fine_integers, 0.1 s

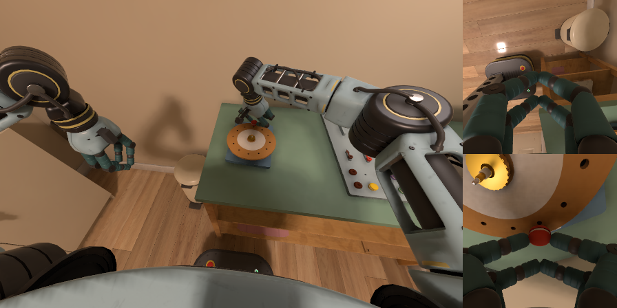R 605 -45 58, 32 -23 -92, 60 80 0, 19, tips 19 -18 109, 19 18 109, -19 6 108, -19 -6 108. L 323 317 126, 0 -1 -100, 98 -17 1, 0, tips 18 5 130, 19 -8 130, -19 -8 130, -19 5 130. Base. Camera 127 10 460, 60 6 -80, 11 -99 0
60526,-4513,5791,8693,26108,-1759,1923,1856,-1778,10865,1857,1765,10859,-1857,633,10822,-1857,-632,10822,32345,31673,12610,23987,20119,-74,0,1850,481,13012,1857,-831,13039,-1857,-788,13036,-1857,526,13032,0,0,0

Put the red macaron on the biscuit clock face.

60554,-4573,4977,8688,26112,-1754,464,1856,-1610,10777,1857,1394,10686,-1857,390,10680,-1857,-389,10679,32352,31664,12609,23994,20123,-59,0,1849,244,12915,1857,-514,12872,-1857,-374,12874,-1857,162,12889,22,21,-6
